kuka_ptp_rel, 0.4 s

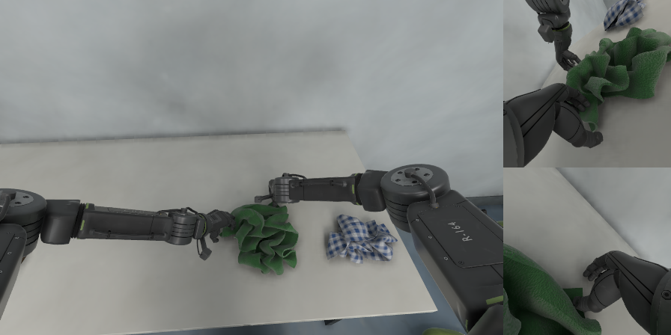R joints 69 18 -116 70 35 -42 87, 581 -76 818, -4 0 -100, 100 7 -4, 38, tips 12 14 104, 17 64 105, 3 65 105, -11 65 102, -23 67 92. L joints 66 40 -116 100 14 -26 66, 447 87 828, 3 -4 -100, -70 71 -5, 47, tips 12 -9 104, 18 -69 105, 3 -69 105, -11 -69 102, -23 -71 92. Torso joints 833. Base. Head 0 49. Camera 133 1 1501, 66 0 -75, 0 -100 0

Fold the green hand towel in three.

R: PTP_REL {A1 -0.08, A2 0.07, A3 0.09, A4 0.14, A5 -0.15, A6 -0.12, A7 0.05}
R: GRIP(38.7)
L: GRIP(46.8)
